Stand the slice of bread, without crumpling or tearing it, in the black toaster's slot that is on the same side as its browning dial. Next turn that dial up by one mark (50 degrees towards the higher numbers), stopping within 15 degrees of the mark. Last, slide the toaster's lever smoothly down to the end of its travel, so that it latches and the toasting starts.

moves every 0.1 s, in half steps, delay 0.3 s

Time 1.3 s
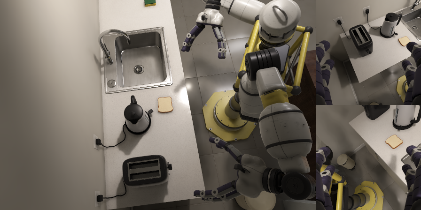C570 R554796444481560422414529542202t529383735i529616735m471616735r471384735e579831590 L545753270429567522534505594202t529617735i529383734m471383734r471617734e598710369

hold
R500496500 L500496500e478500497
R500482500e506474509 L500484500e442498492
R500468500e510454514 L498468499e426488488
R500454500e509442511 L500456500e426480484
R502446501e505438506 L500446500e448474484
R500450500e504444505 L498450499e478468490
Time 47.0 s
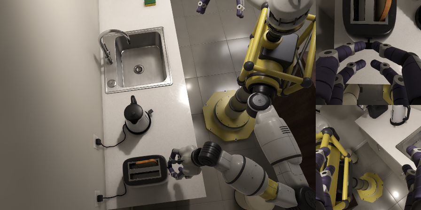C570 R576763489481560422414529543202t529383735i529616735m471616735r471384735e607807624 L510835281457590494487500599011t530519734i529482735m471482735r471517735e650789237

L501524498t500496501i500505500m500506500r500495500e507510500
L500530500t500495500
L500534500t500496498i500505498m500505498r500494498
L500536500t500489495i500515493m500516492r500483492
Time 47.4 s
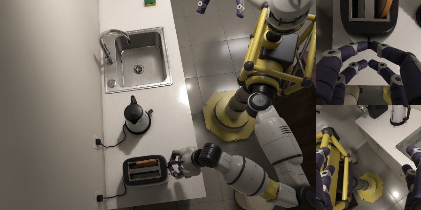C570 R576763489481560422414529542202t529383735i529616735m471616735r471384735e607807624 L511839281456590495488500599000t530514735i529489735m471488735r471511735e652790237

L500536500t500483492i500525488m500525487r500474487
L500536500t500481491i500527486m500528486r500472485
L501536498i500527487r500472486
L501538498
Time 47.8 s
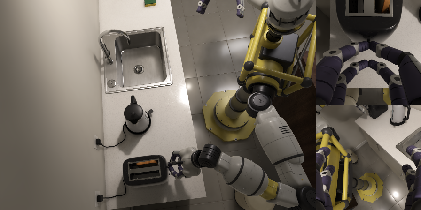C570 R576763489481560422414529542202t529383735i529616735m471616735r471384735e607807624 L511844281456589495487500599000t530512734i529491734m471490734r471510735e653790237

L501538498e498508499
L501534498
L501530498
L500528500
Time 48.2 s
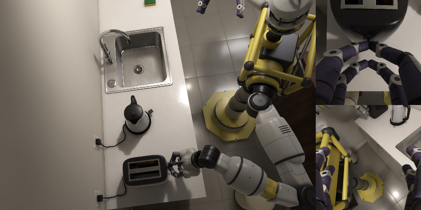C570 R576763489481560422414529542202t529383735i529616735m471616735r471384735e607807624 L511851281455589495488500599000t530511734i529492734m471490734r471509734e655791237

L500522500
L500514500
L500514500
hold
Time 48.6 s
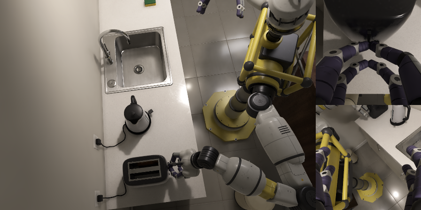C570 R576763489481560422414529543202t529383735i529616735m471616735r471384735e607807624 L511857281456590495488500599000t530511734i529492734m471490734r471509734e655791237

hold
L501504498t499486493i500521489m500522488r500477488
L503494499t499502497i500501496m500503495r500497495
L504476501t500516500i500479500m500480500r500520499
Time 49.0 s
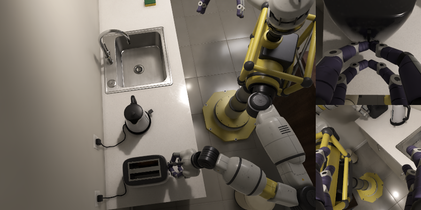C570 R576763489481560422414529542202t529383735i529616735m471616735r471384735e607807624 L511857281455589494487500599000t530511734i529492734m471490734r471509734e656791238

L511454505t500517501i500472502m500473502r500527501
L528440516498504499500t500522503i500474503m500475503r500525503e508500503
L542436526498508499500e521504505
L552434530500508500500t500508500m500496500r500505500e529504508
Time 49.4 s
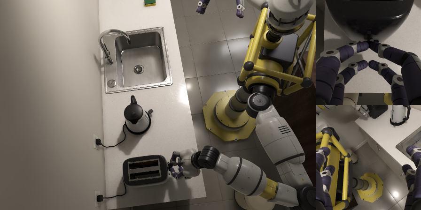C570 R576763489481560422414529542202t529383735i529616735m471616735r471384735e607807624 L512851281456590495488500599023t530524733i529476733m471475734r471524733e656790238

L557432534501510498500e529504508
L558432535501510498500e526502508
L555438533502510497500e518504505
L546448529502508497500
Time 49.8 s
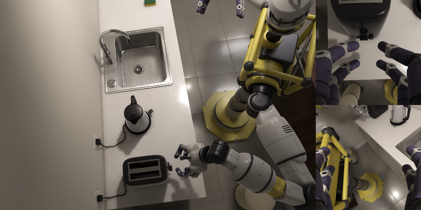C570 R576763489482560422414529542202t529383735i529616735m471616735r471384735e607807624 L521839287455589496492501600049t529537735i529463735m471462735r471537735e660791239

L536458522502508497500
L524470514
L513482509501504498500
L507494505501502498500
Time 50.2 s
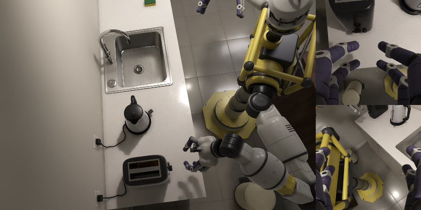C570 R576763489481560422414529542202t529383735i529616735m471616735r471384735e607807624 L533825294455589499500501600050t529538734i529462735m471462735r471538734e667792241

hold
L500500500
hold
hold
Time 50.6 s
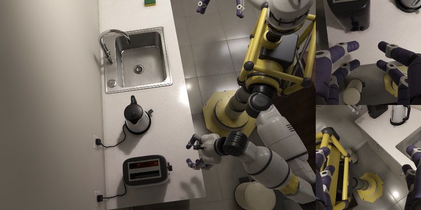C570 R576763489481560422414529542202t529383735i529616735m471616735r471384735e607807624 L535823296456590500501500600050t529538734i529462735m471462735r471538734e667792241

hold
hold
hold
hold
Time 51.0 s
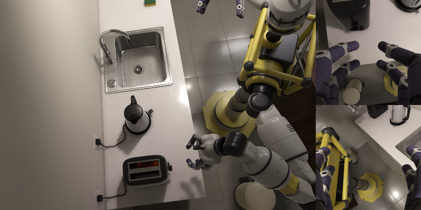C570 R576763489481560422414529543202t529383735i529616735m471616735r471384735e607807624 L535823296456590500501500600050t529538734i529462735m471462735r471538734e667792241

hold
hold
hold
hold
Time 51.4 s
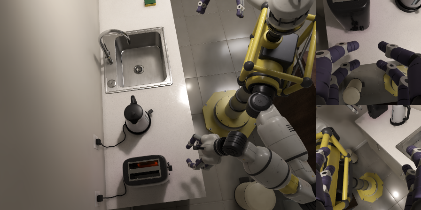C570 R576763489481560422414529543202t529383735i529616735m471616735r471384735e607807624 L535823296456590500501500600050t529538734i529462735m471462735r471538734e667792241

hold
hold
hold
hold
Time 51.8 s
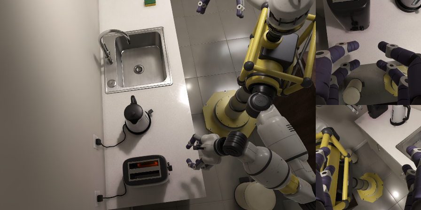C570 R576763489481560422414529543202t529383735i529616735m471616735r471384735e607807624 L535823296456590500501500600050t529538734i529462735m471462735r471538734e667792241

done
